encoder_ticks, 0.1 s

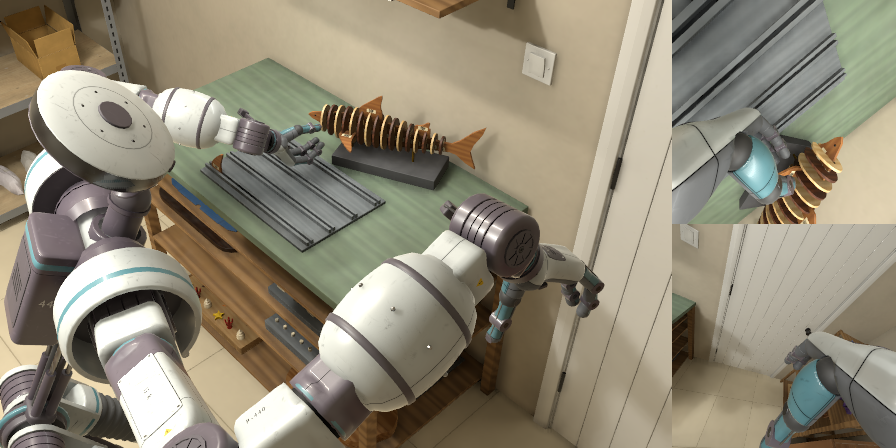R joints 33 109 20 98 105 -74 15, 616 -560 516, 0 0 -100, 100 0 0, 119, tips 21 -14 152, 30 130 154, 6 130 155. L joints 66 84 -56 121 23 -54 -109, 712 538 131, 97 23 0, 2 -10 99, 30, tips 21 -33 153, 30 -83 155, 6 -84 154. Torso joints 421. Base. Camera 57 -1144 1360, 29 70 -65, 91 -41 -3
2424,3292,2275,3168,3238,1205,2220,119,21,-14,152,30,130,154,6,130,155,2801,3003,1412,3423,2305,1433,809,30,21,-33,153,30,-83,155,6,-84,154,421,0,0,2048

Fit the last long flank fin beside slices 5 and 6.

2422,3293,2275,3167,3238,1206,2219,119,21,-14,152,30,130,154,6,130,155,2765,3082,1393,3438,2203,1529,824,31,21,-32,153,30,-84,155,6,-84,154,421,0,0,2048
